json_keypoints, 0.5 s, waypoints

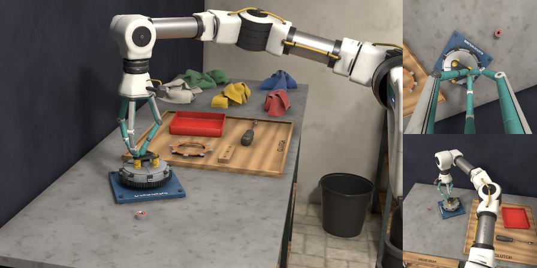R 676 32 105, 0 0 -100, 84 54 0, 4, tips 0 -9 199, 5 2 199, -9 6 199. Base. Camera 274 1241 609, 18 -92 -34, -98 -20 2
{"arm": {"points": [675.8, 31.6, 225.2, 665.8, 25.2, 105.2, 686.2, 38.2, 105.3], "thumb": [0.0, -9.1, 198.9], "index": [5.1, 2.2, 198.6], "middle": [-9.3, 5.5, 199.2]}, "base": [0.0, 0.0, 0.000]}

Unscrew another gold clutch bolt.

{"arm": {"points": [676.7, 28.1, 235.0, 661.7, 29.7, 115.0, 691.7, 27.2, 115.0], "thumb": [0.0, -12.7, 199.1], "index": [7.8, 4.2, 199.1], "middle": [-12.3, 7.2, 199.5]}, "base": [0.0, 0.9, 0.000]}
